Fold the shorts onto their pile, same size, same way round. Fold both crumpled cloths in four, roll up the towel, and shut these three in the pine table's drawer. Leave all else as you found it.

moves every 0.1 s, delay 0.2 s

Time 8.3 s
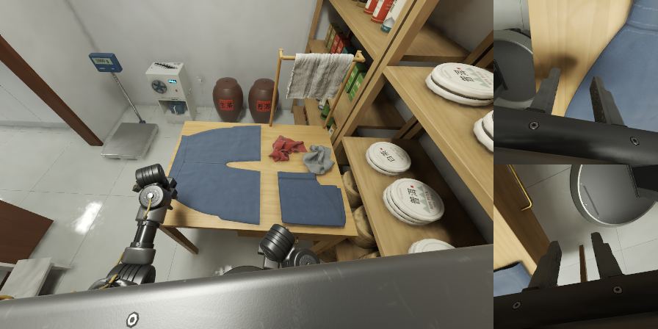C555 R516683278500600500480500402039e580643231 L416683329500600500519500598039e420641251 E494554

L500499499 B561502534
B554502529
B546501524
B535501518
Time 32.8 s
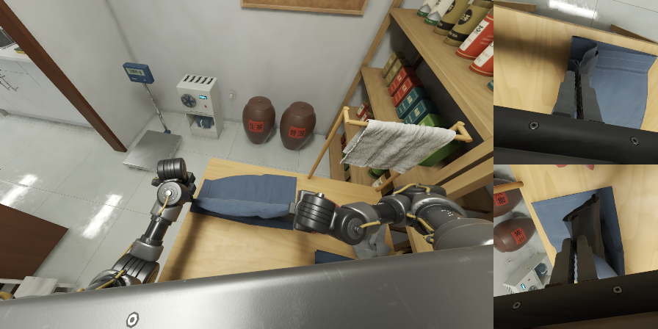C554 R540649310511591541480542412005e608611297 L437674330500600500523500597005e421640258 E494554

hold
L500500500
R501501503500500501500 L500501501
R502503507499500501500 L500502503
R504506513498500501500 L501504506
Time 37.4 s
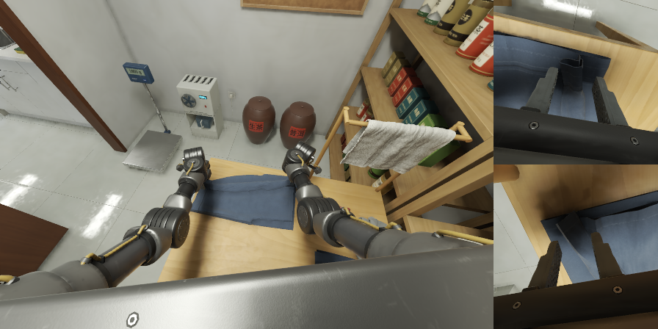C555 R553696368500600500477500403045e548628296 L443696362500600500523500597045e441625287 E494554

R500473492 L496474496
R499476490 L495477494
R499481489 L496481493
R499486490 L496486494
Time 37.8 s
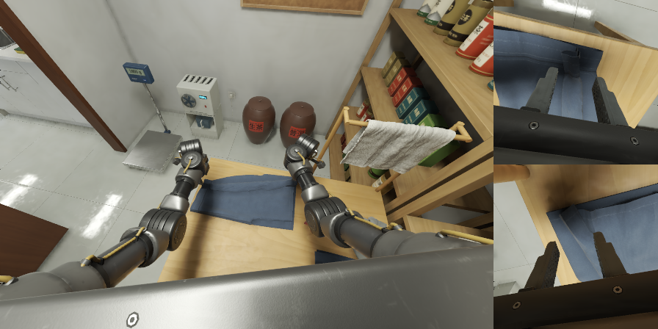C555 R553684366500600501477501403044e557629295 L442684362500600500523500597045e437627285 E494554

R499490493 L497489496
R499495496 L498494497
hold
hold
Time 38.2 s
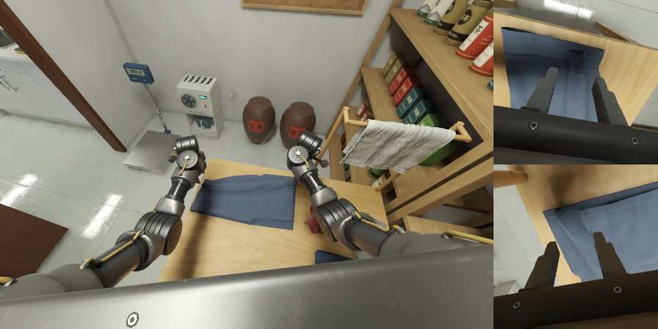C554 R552679363500600501477501403044e563630294 L441679360500600500523500597045e435628284 E494554

hold
R499499499500498500500 L501500499500502500500
R498499499500495500504 L502500499500504500503
R497500498500491500500 L504500498500507500500
R496500498500488500508 L505500498500509500507
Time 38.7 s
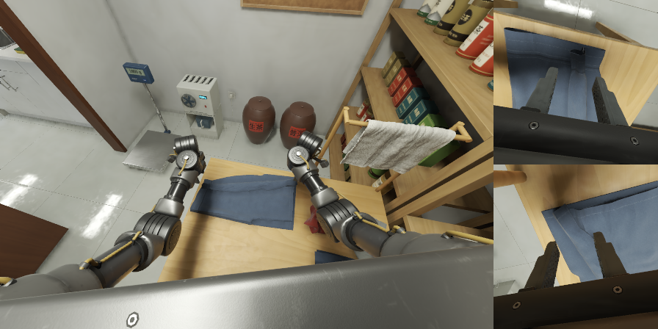C555 R552679363499600500477500403044e563630294 L441679359500600500523500597045e435628283 E494554

R494500497500485500500 L506500497500512500500
R493500496500482500503 L507500496500514500504
R492500496500481500500 L508500495500516500500
R492500496500480500504 L508499496500517500504
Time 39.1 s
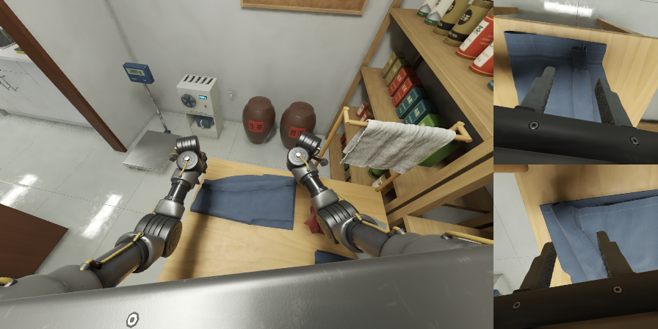C555 R550679362500600500494500400055e562631292 L443679358500600500536500593056e435629282 E494554

R492500496500481500500 L508499496500516500500
R492500496500481500504 L508500496500516500503
R492500496500481500500 L509500496500516500500
R492500496500480500503 L509500496500516500504
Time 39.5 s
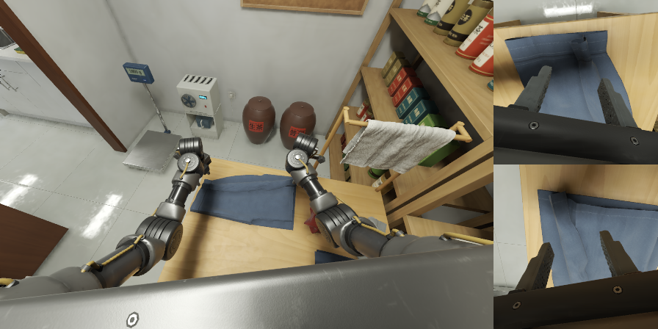C555 R548679360500600500520500402063e562633290 L446679357500600500555500584063e436630281 E494554

R492500497500480500500 L508500496500516500500
R492500497500480500504 L508500496500516500504
R492500496500481500500 L508500496500516500500
R493500496500481500504 L508499496500516500503
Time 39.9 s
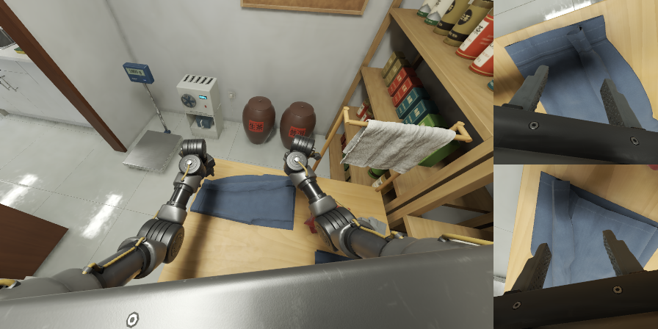C555 R545679359500600500541500409066e561633289 L449679356500600500569500572067e437631279 E494554

R493499496500481500500 L508500495500516500500
R493499496500481500503 L508500496499516500504
R492500496500481500500 L508500495499516500500
R492500496500480500504 L507499496500516499504
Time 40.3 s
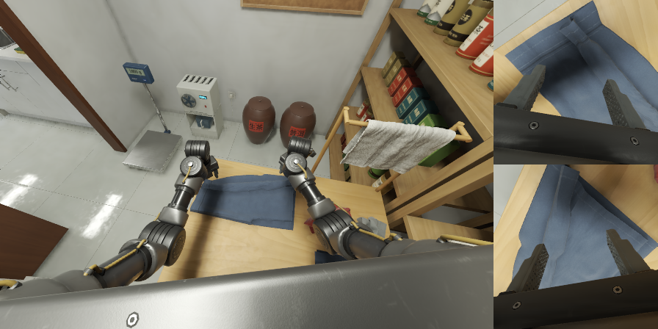C555 R542679358500600500563500423074e560634287 L452679354500600500583500556074e438632278 E494554

R492500497500480500500 L508500496500515499500
R492500496500480500504 L508500496500516500503
R492500496500481500500 L509500496500516500500
R492500496500481500504 L508500496500516500504
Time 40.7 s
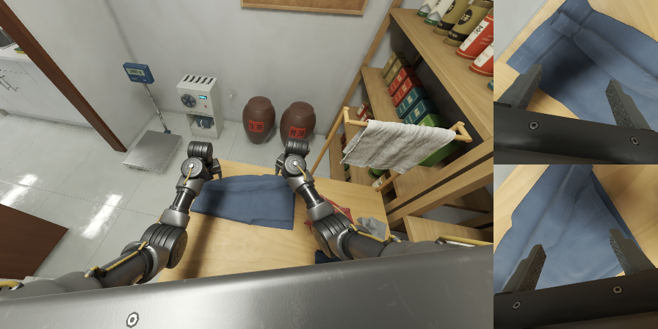C555 R539678356500600500581500441081e559635285 L455679352500600500593500537082e440632277 E494554

R492500497500481500500 L508499496500516500500
R493500497500482500500 L507500496500515500500
R495500498500488500500 L505500497500510500500
R498500498500494500500e496502496
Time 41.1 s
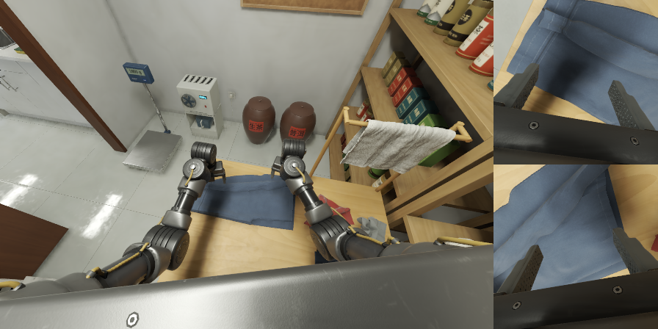C555 R536679355500600500593500464089e557636283 L458679351500600500599500517089e441632276 E494554

R499500499500498500503 L500499500500501500504
R498500499500494500500 L502500499500504500500
R495499498500488500500 L505500498500510500500
R495500498500488500500e494502495 L505500497500510500500
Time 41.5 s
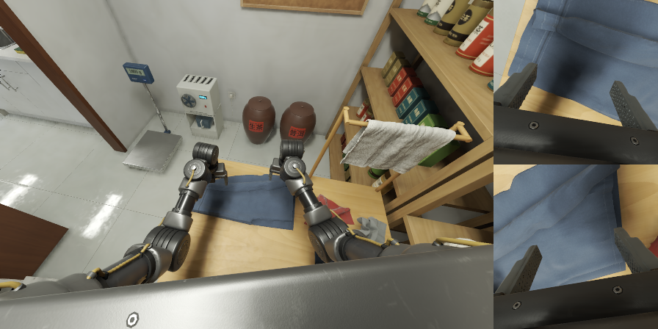C555 R535679354500600500597500475092e556637282 L459678350500600500600500507093e441633275 E494554

Re493502495
R500500499500499500504 L501499499500501500503
R498499499500496500500 L502500499500504500500
R496500498500489500500 L505500498500509500500
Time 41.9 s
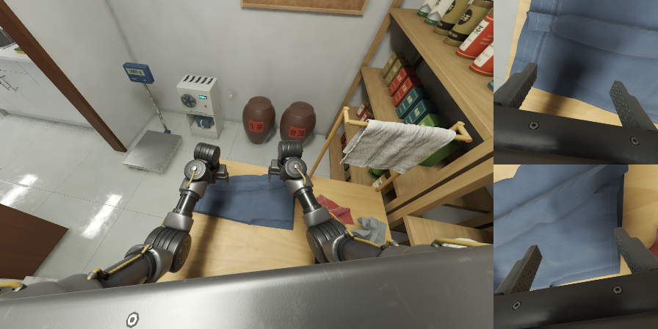C555 R533679354500600500599500487092e554637281 L461678350500600500600500497093e442633275 E494554

R495500498500487500500e492501496 L505500498500510500500
R497500498e491501496 L503499498500506500500
Re492500497 L501500499
R499500499500498500503 L501500499500502500503
